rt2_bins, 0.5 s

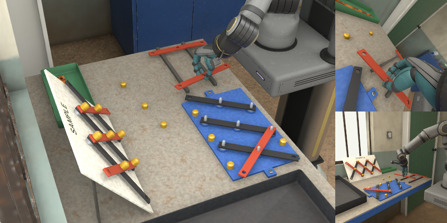R 392 131 60, 0 -1 -100, 28 -96 1, 14, tips 14 25 104, 20 52 105, 5 51 105. Base. Camera 907 1035 830, -31 -68 -66, -92 40 2

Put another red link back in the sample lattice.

0 124 220 128 128 128 170 255 128 128 128 128 128 128 128 128 128 128 128 128
